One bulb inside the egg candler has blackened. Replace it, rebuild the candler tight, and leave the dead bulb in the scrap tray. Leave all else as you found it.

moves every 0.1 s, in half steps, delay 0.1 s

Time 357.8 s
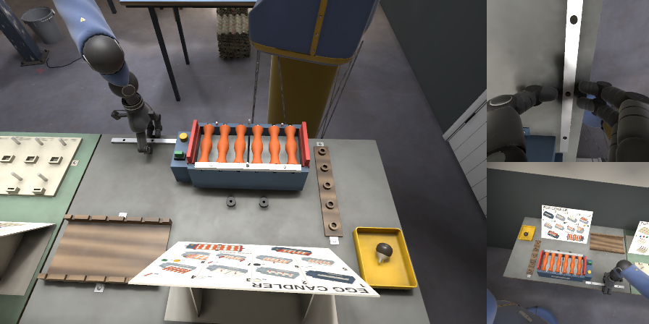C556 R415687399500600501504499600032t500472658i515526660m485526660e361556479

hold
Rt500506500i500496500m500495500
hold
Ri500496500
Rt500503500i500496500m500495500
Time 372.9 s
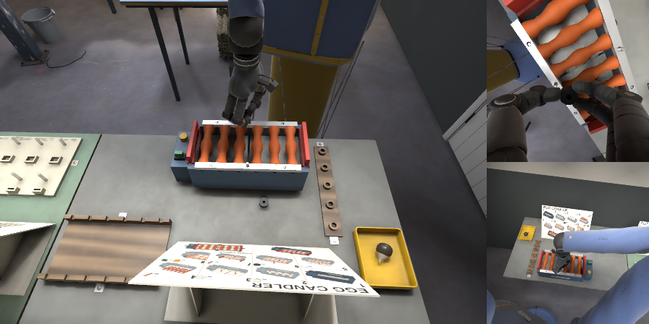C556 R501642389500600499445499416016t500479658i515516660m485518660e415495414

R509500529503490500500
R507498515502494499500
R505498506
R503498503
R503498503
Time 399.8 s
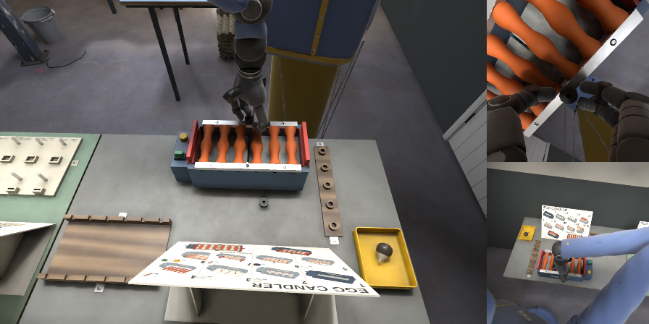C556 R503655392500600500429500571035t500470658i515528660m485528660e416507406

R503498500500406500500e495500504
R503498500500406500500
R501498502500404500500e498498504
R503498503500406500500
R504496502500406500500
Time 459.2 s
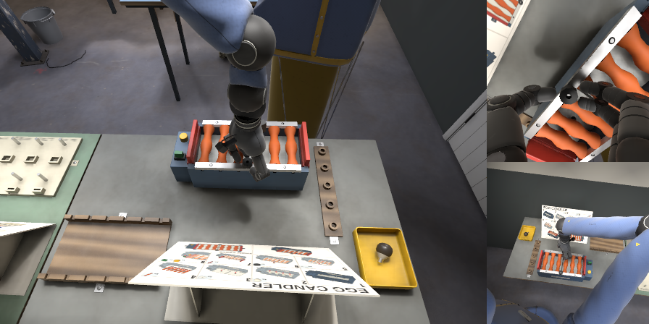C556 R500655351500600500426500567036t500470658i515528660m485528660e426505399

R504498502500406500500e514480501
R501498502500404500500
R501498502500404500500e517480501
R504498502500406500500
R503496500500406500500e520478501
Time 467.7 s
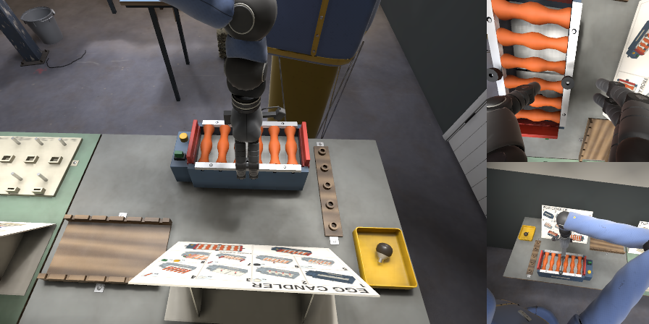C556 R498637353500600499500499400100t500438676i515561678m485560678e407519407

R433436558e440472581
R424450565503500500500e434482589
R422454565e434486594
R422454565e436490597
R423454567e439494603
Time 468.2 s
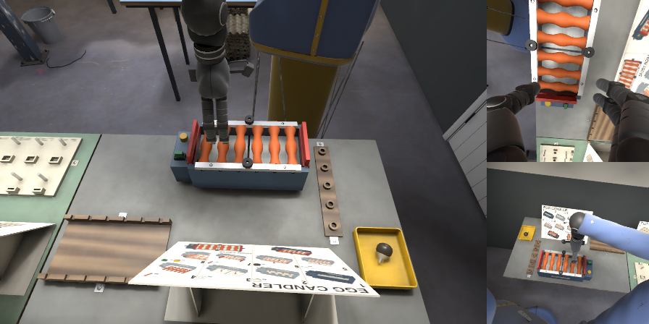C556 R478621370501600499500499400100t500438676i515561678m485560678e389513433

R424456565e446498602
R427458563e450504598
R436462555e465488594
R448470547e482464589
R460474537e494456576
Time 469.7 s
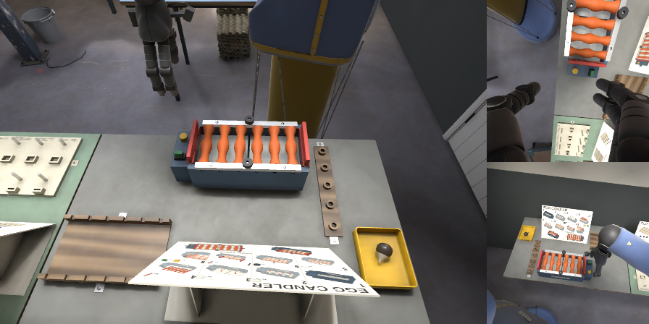C556 R452607392500600500500500400100t500438676i515561678m485560678e379502469

hold
hold
hold
hold
hold
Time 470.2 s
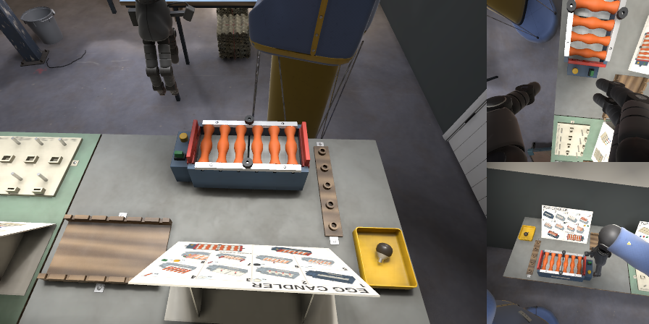C556 R452606392500600500500500400100t500438676i515561678m485560678e379502469

hold
hold
hold
hold
hold
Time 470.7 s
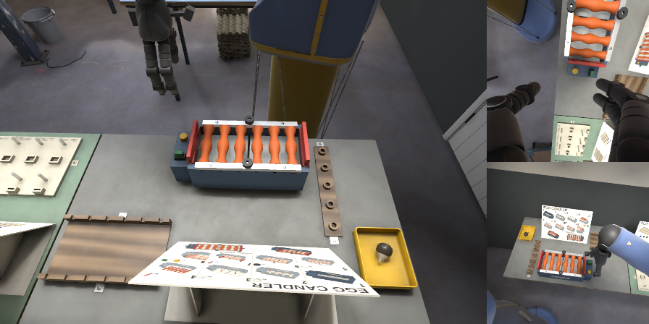C556 R452606392500600500500500400100t500438676i515561678m485560678e379502469

done
